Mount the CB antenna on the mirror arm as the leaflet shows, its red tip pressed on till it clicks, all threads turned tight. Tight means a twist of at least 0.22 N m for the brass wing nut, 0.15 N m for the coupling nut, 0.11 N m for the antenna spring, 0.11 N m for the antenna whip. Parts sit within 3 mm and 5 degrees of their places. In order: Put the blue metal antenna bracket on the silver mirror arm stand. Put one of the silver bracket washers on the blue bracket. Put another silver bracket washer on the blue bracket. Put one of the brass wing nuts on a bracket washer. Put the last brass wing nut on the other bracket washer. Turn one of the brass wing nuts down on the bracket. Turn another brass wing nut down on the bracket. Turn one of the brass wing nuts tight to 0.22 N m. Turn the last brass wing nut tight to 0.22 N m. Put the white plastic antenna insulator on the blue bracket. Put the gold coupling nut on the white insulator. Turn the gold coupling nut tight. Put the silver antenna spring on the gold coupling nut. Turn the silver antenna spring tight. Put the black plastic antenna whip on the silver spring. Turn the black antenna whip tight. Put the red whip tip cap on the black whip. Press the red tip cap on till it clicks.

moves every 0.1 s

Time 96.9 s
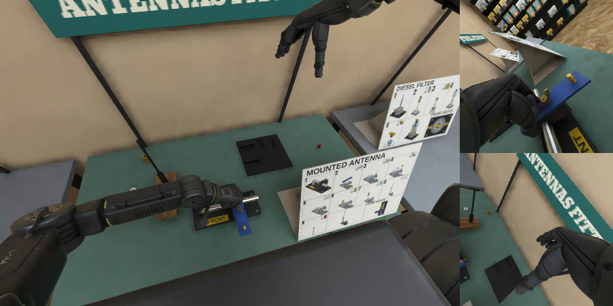C555 R536548339499600500438500578081t513490603i518589604m503590605r489590602l476588586e613527286 L506652301516599503404516476000t518463567i515464602m505463563r492466555l481467550e408599268 E486555

L517499510i499496501
L518500501i499497501
L517500492i499498501
L513500484i499496502
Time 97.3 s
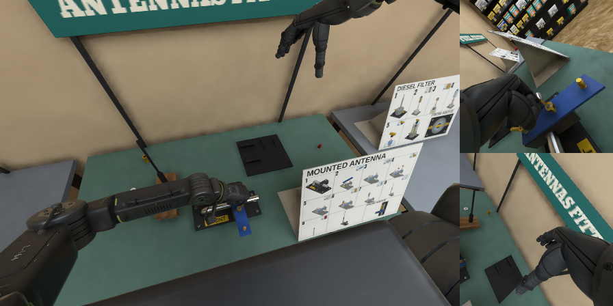C555 R536548339499600499438500578081t513490603i518589604m503590605r489590602l476588586e613527285 L511652301516599503404516476000t518463567i515464603m505463563r492466555l481467550e413600270 E486555

L507499479i499498501
L499499477i500499500
L492499478
L486500483i500501499
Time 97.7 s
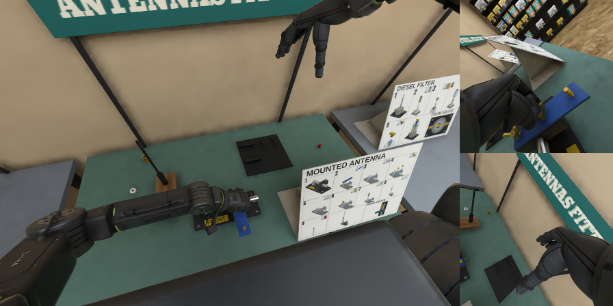C555 R536548339499600500438500578081t513490603i518589604m503590605r489590602l476588586e613527285 L511652295516599504404516476000t518463567i514459604m505463563r492466555l481467550e412602266 E486555

L482500488i501506498
L481500497i501508497
L482500504i502509496
L487500513i501506497
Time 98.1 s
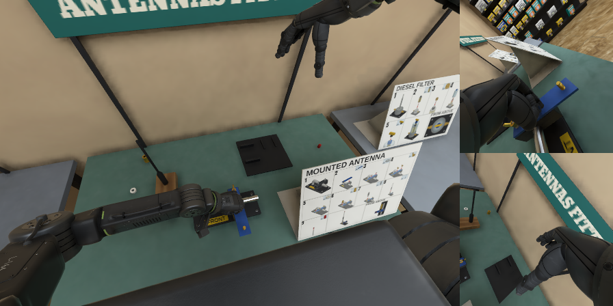C555 R536548339499600500438500578081t513490603i518589604m503590605r489590602l476588586e613527286 L505652295516599504404516476000t518463567i515464602m505463563r492466555l481467550e407601264 E486555

L491500517i501505498
L498499515i500503499
L501499510i501504498
Li501503498
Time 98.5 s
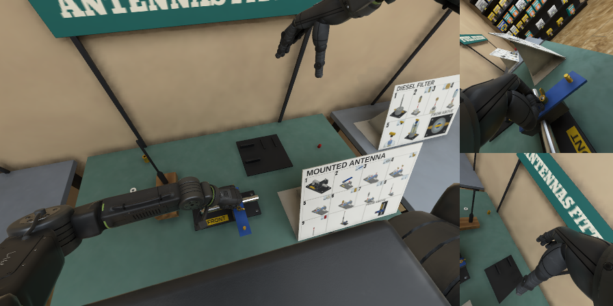C555 R536548339499600500438500578081t513490603i518589604m503590605r489590602l476588586e613527285 L504652299516599504404516476000t518463567i516470600m505463563r492466555l481467550e407599267 E486555

hold
L501500499i500500501
hold
Li500499501
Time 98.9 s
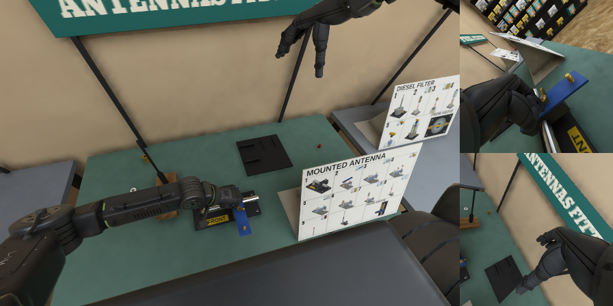C555 R536548339499600500438500578081t513490603i518589604m503590605r489590602l476588586e613527286 L505652299516599504404516476000t518463568i516470600m505463563r492466555l481467550e408599267 E486555

Li501501499
Li500501499
L504499503
L512499510
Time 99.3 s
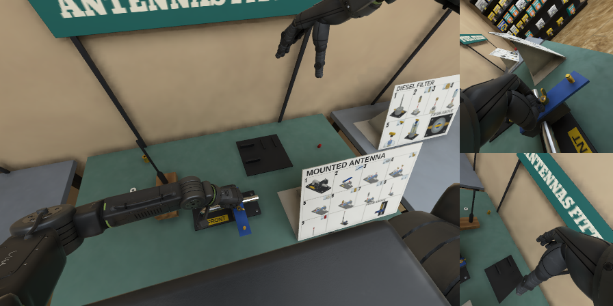C555 R536548339499600500438500578081t513490603i518589604m503590605r489590602l476588586e613527286 L505652300516599504404516476000t518463567i517472599m505463563r492466555l481467550e408599267 E486555

L518499511i500499501
L520500505i499498502
L517500494i499497502
L512500486i499497502
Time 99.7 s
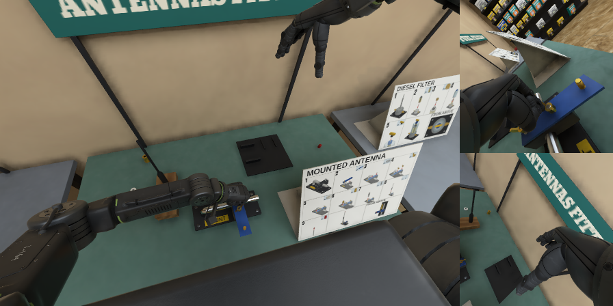C555 R536548339499600500438500578081t513490603i518589604m503590605r489590602l476588586e613527285 L511652301516599504404516476000t518465568i517469601m505463563r492466555l481467550e413600270 E486555

L506500480i499498500
L499500476i498498500
L492501476i497494502
L487501479i496493503
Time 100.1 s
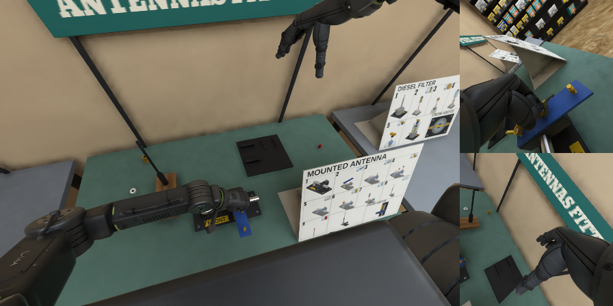C555 R536548339499600499438500578081t513490603i518589604m503590605r489590602l476588586e613527284 L510652296516599505404516476000t518463567i515464603m505463563r492466555l481467550e412602266 E486555

L485502483i496495501
L484503489i496499500
L485504497i496502499
L488504506i498509497
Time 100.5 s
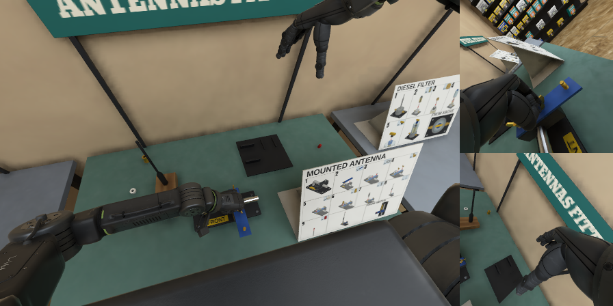C555 R536548339499600500438500578081t513490603i518589604m503590605r489590602l476588586e613528285 L506652295516599504404517476000t518463567i512449607m505463563r492466555l481467550e407601264 E486555

L492504513i499512496
L497504520i500514496e506490515
L502505522i501515495
L508505518i501515495
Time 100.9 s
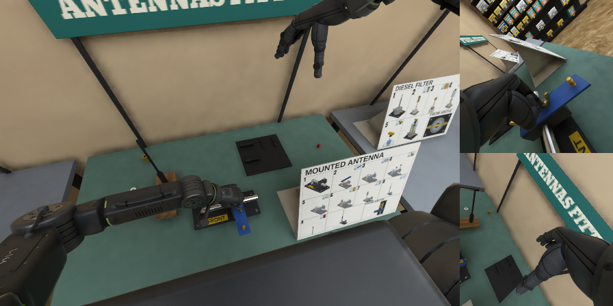C555 R536548340499600500438500578081t513490603i518589604m503590605r489590602l476588586e612527287 L506652301517599503404517477000t518463567i514459605m505463563r492466555l481467550e408598269 E486555

L512504513i501512496
L513504508i502510496
L511503501i503507497
L509503492i503506496
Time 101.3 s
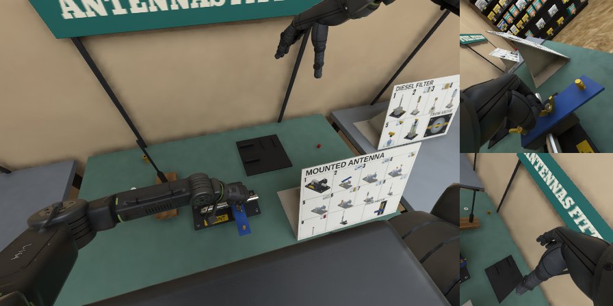C555 R536548339499600500438500578081t513490603i518589604m503590605r489590602l476588586e612527286 L511653302516599503404516476000t518463567i516469601m505463563r492466555l481467550e413600271 E486555

L505501483i502504498
L501499478i501502499
L498500478i500499501
L496501483i499499500
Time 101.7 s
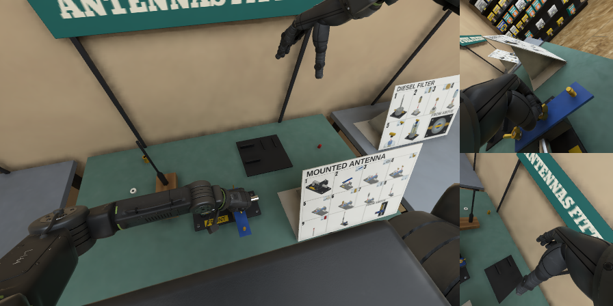C555 R536548339499600500437500578081t513490603i518589604m503590605r489590602l476588586e613528285 L512653296516599504404516476000t518463567i516465603m505463563r492466555l481467550e412602268 E486555

L493501488
L488500492i499501499
L485500493
L483500495
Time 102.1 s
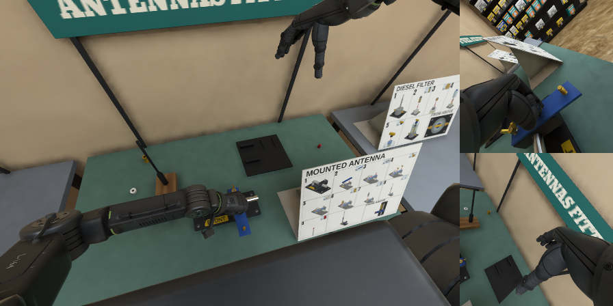C555 R536548339499600499438500578081t513490603i518589604m503590605r489590602l476588586e613527285 L509653294516599504404516476000t518463567i515462603m505463563r492466555l481467550e410602265 E486555

L482500498
L481500503i500504498
L484499505i500505498
hold
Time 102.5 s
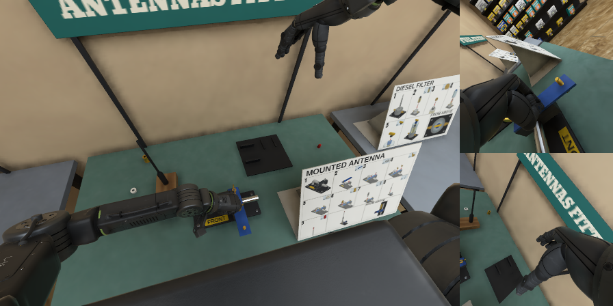C555 R536548339499600500438500578081t513490603i518589604m503590605r489590602l476588586e613527286 L503653295516599504404516476000t518463567i516466602m505463563r492466555l481467550e406600264 E486555

Li499499501
Li499496502
hold
Li499497501
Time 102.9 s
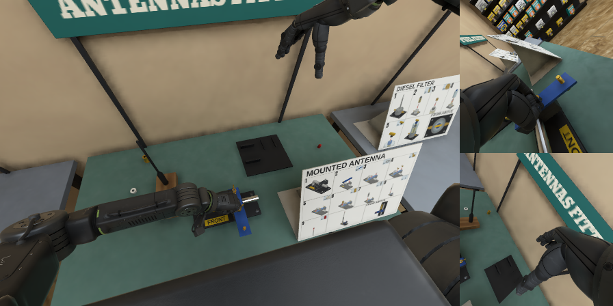C555 R536548339499600500438500578081t513490603i518589604m503590605r489590602l476588586e613527285 L503653295516599504404516476000t518463567i515462604m505463563r492466555l481467550e405599264 E486555

L500500500
L503500510
L506499520
L506499519
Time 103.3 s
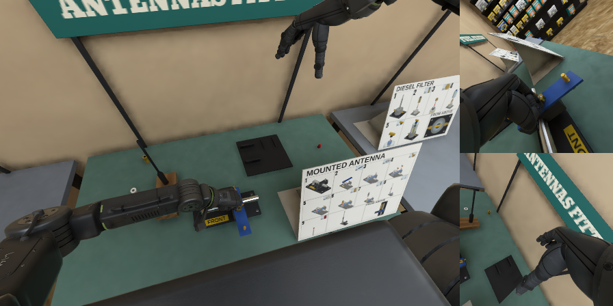C555 R536548339499600500438500578081t513490603i518589604m503590605r489590602l476588586e613527286 L504653299516599504404516476000t518463567i515462604m505463563r492466555l481467550e407599266 E486555

L503499512
L503499506
L504499503
L508500502
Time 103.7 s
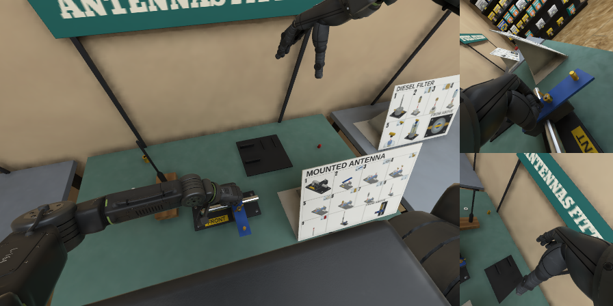C555 R536548339499600500438500578081t513490603i518589604m503590605r489590602l476588586e613527285 L505653302516599504404516476000t518463567i515462604m505463563r492466555l481467550e408598269 E486555

L511500500
L515500497
L516499495
L512499495
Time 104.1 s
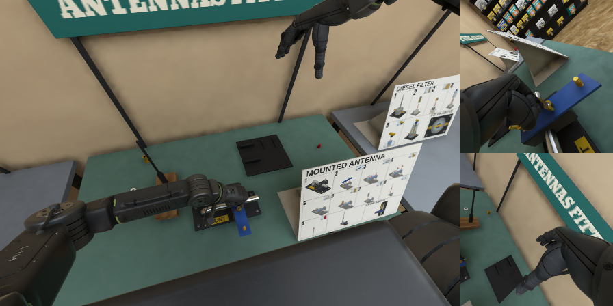C555 R536548339499600500438500578081t513490603i518589604m503590605r489590602l476588586e613527285 L510653301516599504404516476000t518463567i515463604m505463563r492466555l481467550e412600269 E486555

hold
Li500498501
hold
hold
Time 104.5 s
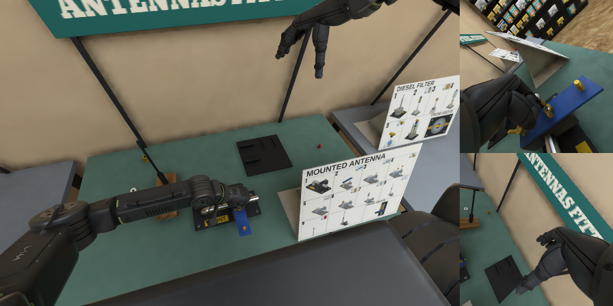C555 R536548339499600500438500578081t513490603i518589604m503590605r489590602l476588586e613528285 L511653301516599504404516476000t518463567i515462604m505463563r492466555l481467550e413600270 E486555

Li499497501
Li499496501
L500500492
L500500483i499497501
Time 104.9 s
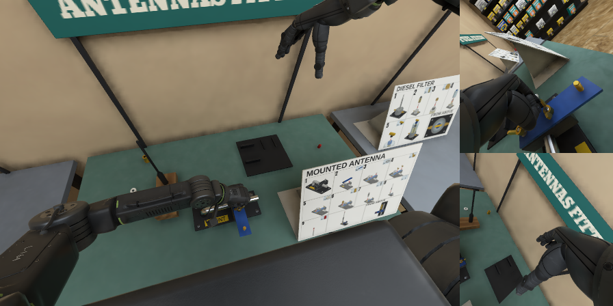C555 R536548339499600500438500578081t513490603i518589604m503590605r489590602l476588586e613527285 L511653300516599504404516476000t518463567i515460604m505463563r492466555l481467550e413601269 E486555

L500500478i499496501
L499499481
L495499486
L490499489
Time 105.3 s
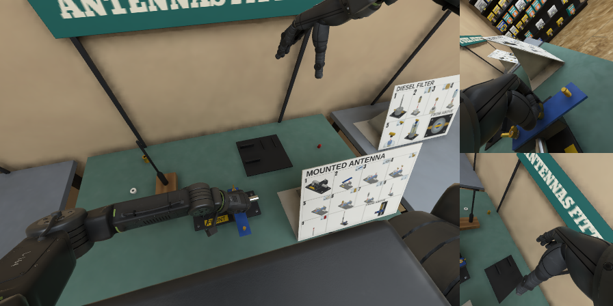C555 R536548339499600500437500578081t513490603i518589604m503590605r489590602l476588586e613527285 L511653295516599504404516476000t518463567i514457605m505463563r492466555l481467550e412603266 E486555

L486500491i500501500
L483500494
L482500498i500501500
L481500503i500503499
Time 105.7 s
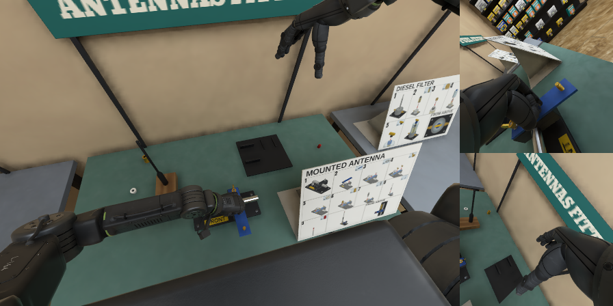C555 R536548339499600500438500578081t513490603i518589604m503590605r489590602l476588586e613527285 L506653294516599504404516476000t518463567i514455606m505463563r492466555l481467550e407601264 E486555

L484499505
hold
hold
Li500503499
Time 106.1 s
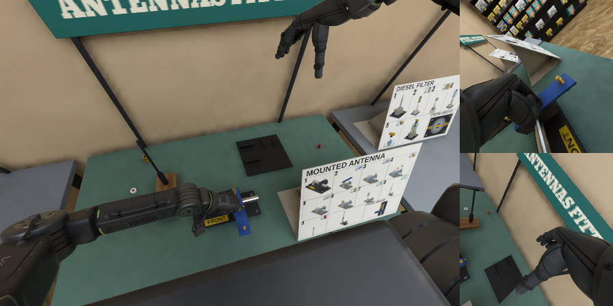C555 R536548339499600500437500578081t513490603i518589604m503590605r489590602l476588586e613527286 L503653295516599504404516476000t518463567i514458605m505463563r492466555l481467550e405599264 E486555

Li500502499
Li500502499
L500500501
L503500510
L506499520i500499501
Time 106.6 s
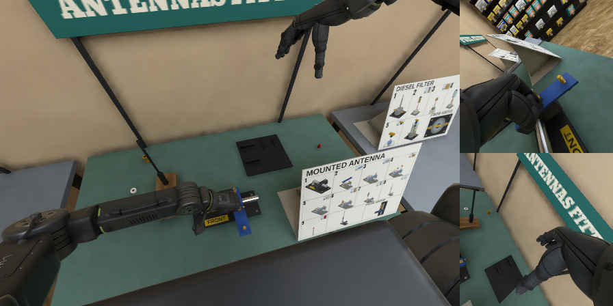C555 R536548339499600500438500578081t513490603i518589604m503590605r489590602l476588586e613527286 L503653297516599504404516476000t518463567i515463603m505463563r492466555l481467550e406599265 E486555

L505499519i500499501e509493517
L503499513i500499501
L503499507
L505500504
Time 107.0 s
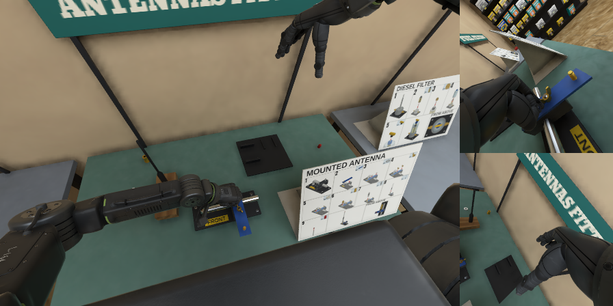C555 R536548339499600500438500578081t513490603i518589604m503590605r489590602l476588586e613527285 L505653301516599504404516476000t518463567i515464603m505463563r492466555l481467550e408597269 E486555

L509500503i499498501
L512500501
L516499498
L518499494i499495502
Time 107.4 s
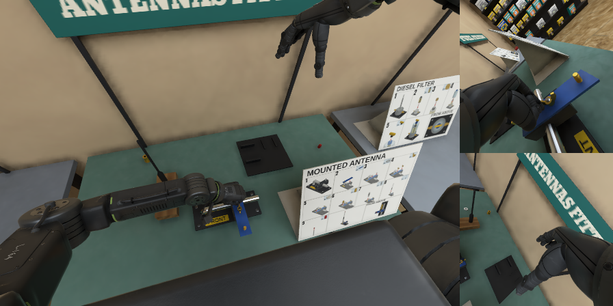C555 R536548339499600500438500578081t513490603i518589604m503590605r489590602l476588586e614527285 L508653302516599504404516476000t518464568i516468602m505463563r492466555l481467550e411598270 E486555

L516499493
Li498491503
Li498489504
Li497488505
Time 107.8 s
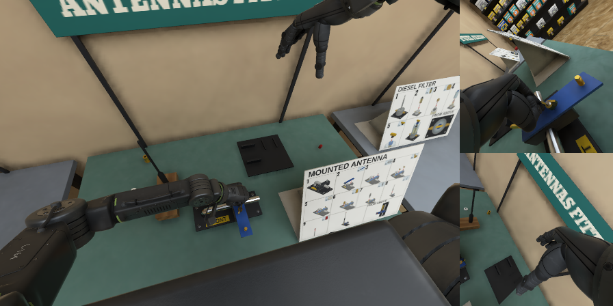C555 R536548339500600500438500578081t513490603i518589604m503590605r489590602l476588586e615527284 L511653301516599504404516476000t518465568i516468601m505463563r492466555l481467550e414599270 E486555

Li497487505
Li497486505
L504499495
L498499498i496482506
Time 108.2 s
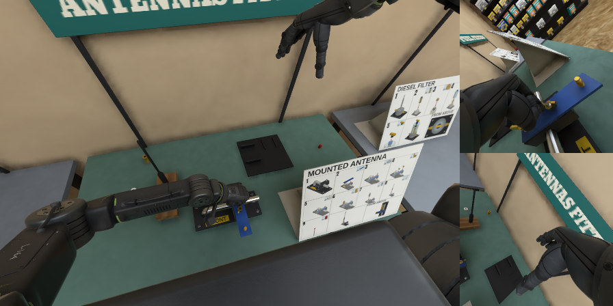C555 R536548339500600500438500578081t513490603i518589604m503590605r489590602l476588586e614527285 L510653301516599504404516476000t518464568i516469601m505463563r492466555l481467550e413599270 E486555

L494496500i496481506
L493492501i496481506
L494488502i497483504
L496485501i497483504
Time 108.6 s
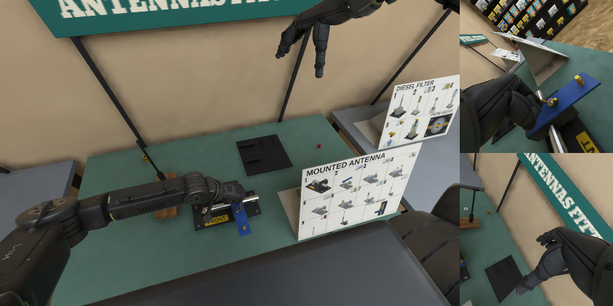C555 R536548339499600500438500578081t513490603i518589604m503590605r489590602l476588586e613527285 L507650303516599504404516476000t518463567i514456606m505463563r492466555l481467550e410597271 E486555

L499485507
L501490517i499500500
L502493528i501507499
L502496535i501509498
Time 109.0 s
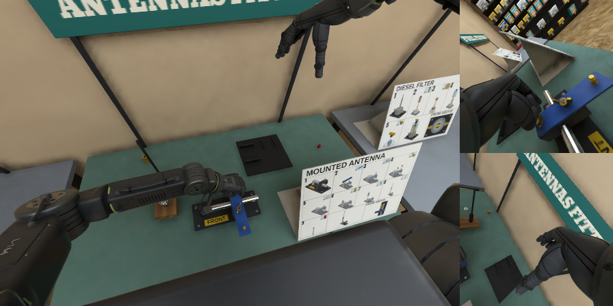C555 R536548339499600500438500578081t513490603i518589604m503590605r489590602l476588586e613527285 L507647309516599504404516476000t518463567i513452607m505463563r492466555l481467550e410594274 E486555

L502498531i501507498
L501499519i501505499
L500502508i501504499
L499507501i501503499
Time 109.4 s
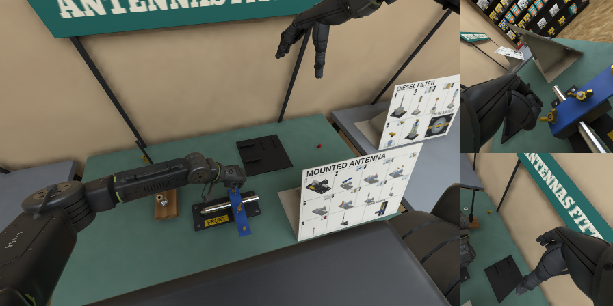C555 R536548339499600500438500578081t513490603i518589604m503590605r489590602l476588586e613527285 L508647315516599503404516476000t518463567i514459605m505463563r492466555l481467550e413592277 E486555

L499511498
L499513498
L499512499i500501500
hold
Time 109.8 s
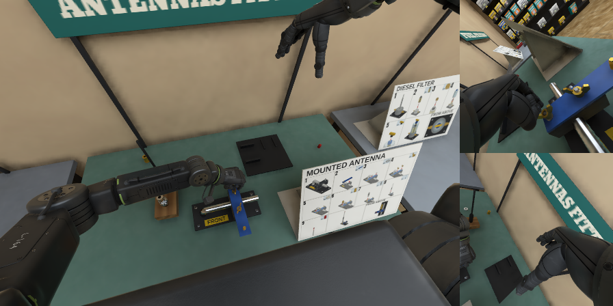C555 R536548339499600500438500578081t513490603i518589604m503590605r489590602l476588586e613527285 L508652315516599503404516476000t518463567i515460604m505463563r492466555l481467550e414594277 E486555

L497503493
L493500483i500499500
L486498479
L480498484
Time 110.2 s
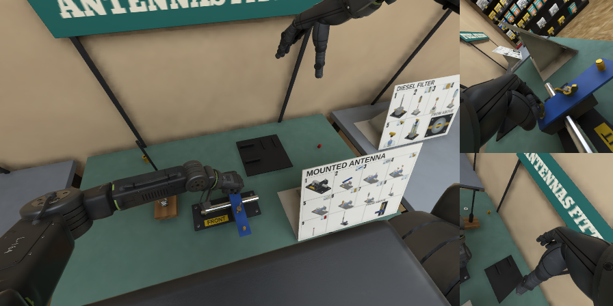C555 R536548339499600500437500578081t513490603i518589604m503590605r489590602l476588586e613527285 L505652311516599504404516476000t518463567i515459605m505463563r492466555l481467550e412595274 E486555

L479499494
L482500504i499499500
L487500512
L493500518
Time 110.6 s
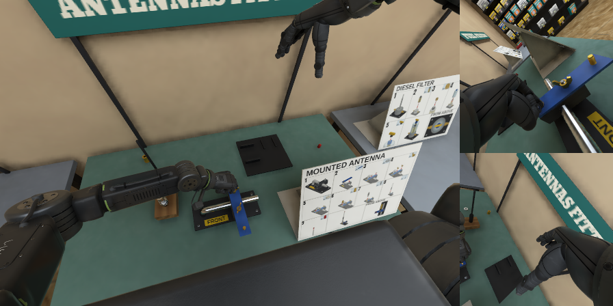C555 R536548339499600500438500578081t513490603i518589604m503590605r489590602l476588586e613527286 L500652313516599504404516476000t518463567i514459605m505463563r492466555l481467550e408593273 E486555

L500500521
L507499520i499498501e514495514
L513499516i499498501
L517499509i499498501
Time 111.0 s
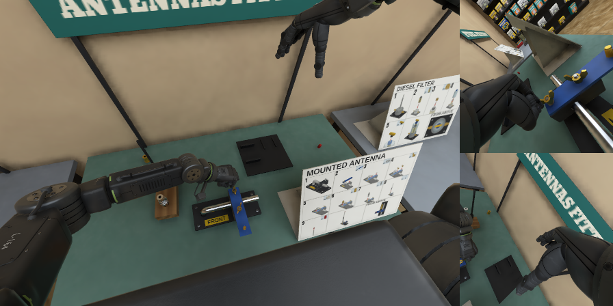C555 R536548339499600500438500578081t513490603i518589604m503590605r489590602l476588586e613527285 L503652319516599503404516476000t518463567i515463604m505463563r492466555l481467550e412592276 E486555

L518500501i499496501
L518499493
L513500485
L508500479i499497501
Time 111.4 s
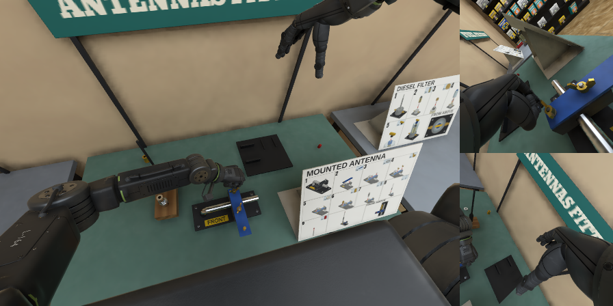C555 R536548339499600500438500578081t513490603i518589604m503590605r489590602l476588586e613527285 L508652317516599504404516476000t518463567i515461604m505463563r492466555l481467550e415593278 E486555

L500500477i499497501
L493499478
L487499482
L482500487
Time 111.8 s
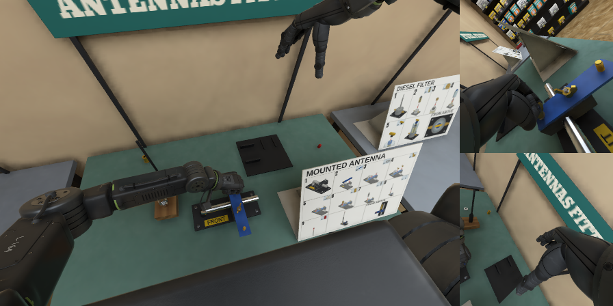C555 R536548339499600500437500578081t513490603i518589604m503590605r489590602l476588586e613527285 L506652311516599504404516476000t518463567i514455606m505463563r492466555l481467550e412594274 E486555

L481500495
L482500503i500504499
L485500511i501506499
L490500517
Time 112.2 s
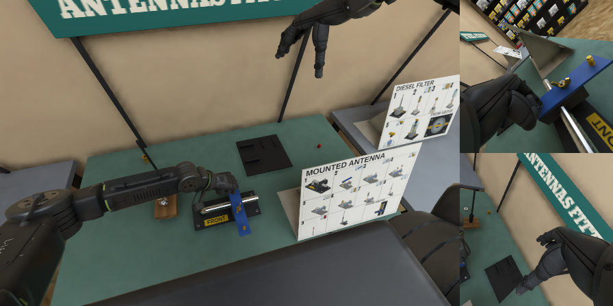C555 R536548339499600500438500578081t513490603i518589604m503590605r489590602l476588586e613527286 L501652312516599504404516477000t518463567i514456606m505463563r492466555l481467550e408593273 E486555

L497500522i501506498
L504499522
L511499519
L516499512i499500500
